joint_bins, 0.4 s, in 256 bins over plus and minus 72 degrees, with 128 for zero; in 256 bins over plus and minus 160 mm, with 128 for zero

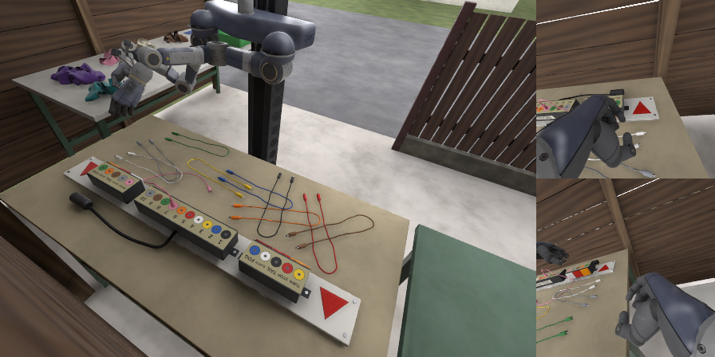R joints 78 40 -22 79 83 -107 -2, 397 -429 923, 7 81 -58, 100 -9 0, 11, tips 17 29 106, 18 66 108, 6 44 75, -10 40 66, -22 39 60. L joints -80 87 81 73 -90 -53 48, 563 -148 974, 23 -40 -89, -87 -49 0, 10, tips 17 -29 106, 18 -65 108, 6 -43 75, -10 -40 66, -21 -39 60. Torso joints 506. Base. Camera 861 803 1482, -57 -43 -70, -65 76 6

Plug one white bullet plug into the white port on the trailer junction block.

128 128 128 128 128 128 128 28 128 128 128 128 128 128 128 128 128 128 128 128 128 128 128 128 125 129 128 130 130 129 28 128 128 128 128 128 128 128 128 128 128 128 128 128 128 128 128 128 128 128
